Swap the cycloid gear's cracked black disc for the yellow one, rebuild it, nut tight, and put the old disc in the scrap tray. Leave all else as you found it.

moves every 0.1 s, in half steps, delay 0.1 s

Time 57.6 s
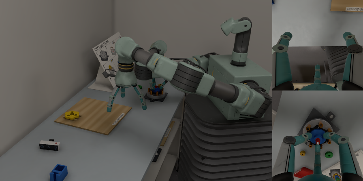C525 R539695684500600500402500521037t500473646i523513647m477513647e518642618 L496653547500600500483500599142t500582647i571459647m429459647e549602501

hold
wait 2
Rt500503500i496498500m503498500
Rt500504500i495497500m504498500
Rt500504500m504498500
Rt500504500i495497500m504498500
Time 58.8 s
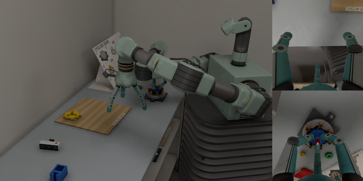C525 R539695684500600500402500521022t500481647i516509648m482510647e518642618 L496653547500600500483500599142t500582647i571459647m429459647e549602501

Rt500508495i488493493m512493494
Rt500511495i485492492m515491492
Rt500510495
Rm514492493
Rm514493493
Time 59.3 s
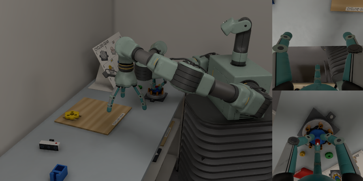C525 R539695684500600500402500521020t500482646i515508646m483509646e518642618 L496653547500600500483500599142t500582647i571459647m429459647e549602501

hold
hold
R502482501
R502466501
R502448501
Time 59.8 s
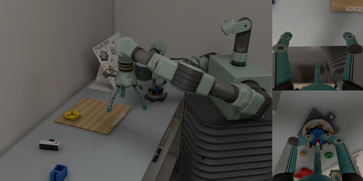C525 R539695684500600500402500521020t500482646i515508646m484509646e518642618 L496653547500600500483500599142t500582647i571459647m429459647e549602501

R503434499
R500426500500502500500
R493424501500506500500
R472440505500514500500e506458492
R448458508500522500500
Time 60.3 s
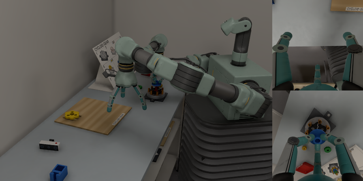C525 R538684684500600500402500522020t500482646i515508646m484509646e518632618 L496653547500600500483500599142t500582647i571459647m429459647e549602501

R419476515500530500500
R393488521500534500500
R379504523500538500500
R376520524502538501500
R391546520501534503500
